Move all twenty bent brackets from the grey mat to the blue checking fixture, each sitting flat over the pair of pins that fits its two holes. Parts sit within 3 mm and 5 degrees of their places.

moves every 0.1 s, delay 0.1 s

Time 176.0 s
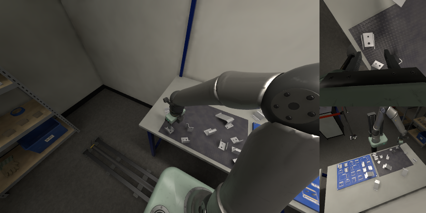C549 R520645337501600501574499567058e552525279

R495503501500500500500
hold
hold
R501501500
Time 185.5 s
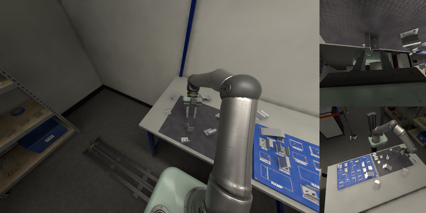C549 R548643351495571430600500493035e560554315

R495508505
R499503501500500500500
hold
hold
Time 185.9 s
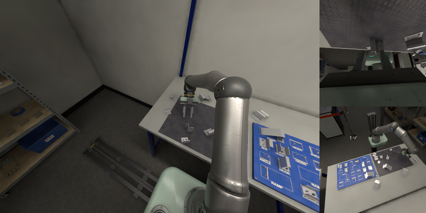C549 R547645352495571430600499492035e559556317

R500507492
R499515484
R499518480
R499518480
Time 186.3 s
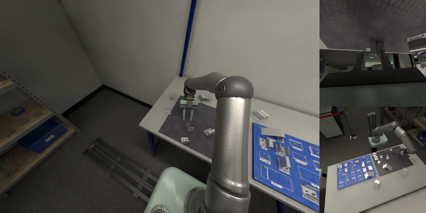C549 R546650346495571430600499492035e560555315

R499516483
R500512487500500501500
R500506493
hold
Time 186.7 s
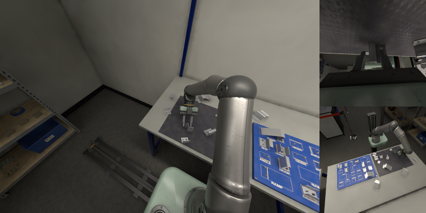C549 R546656340494571430600500492035e560554315

hold
R500500500500500500476
hold
hold
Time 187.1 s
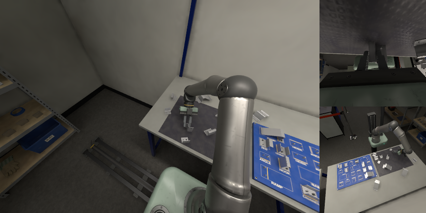C549 R546656340494571430600500492016e561554315

hold
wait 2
R502487499500501498500
R508475497500502496500
R522469490501503493500
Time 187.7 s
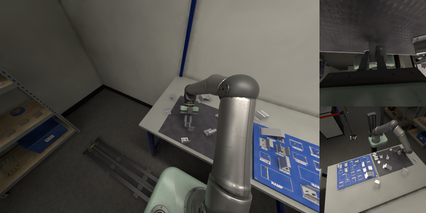C549 R548650340495571430600497491016e560551312

R538469483501505490500
R548475477502507489500
R553483475502508487500
R555489474502508486500
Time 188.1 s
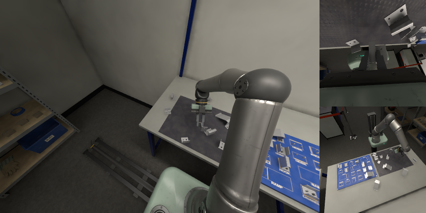C549 R568639331501574433596481480016e563539300

R556493474503508485500
R557496474504509484500
R557498474504510483500
R557499474504510483500
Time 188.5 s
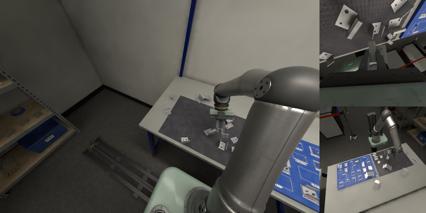C549 R594637319509577436585461465016e567534291

R557500474505510483500
R557501474506511483500
R557501474506511482500
R557501474507511482500
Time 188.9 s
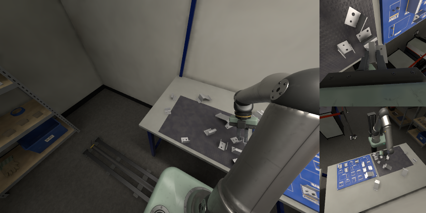C549 R619637308519578441565445448016e570531286

R557501474508512482500
R558501474508512482500
R558501475508512482500e515503494
R557501475509512483500e517504495
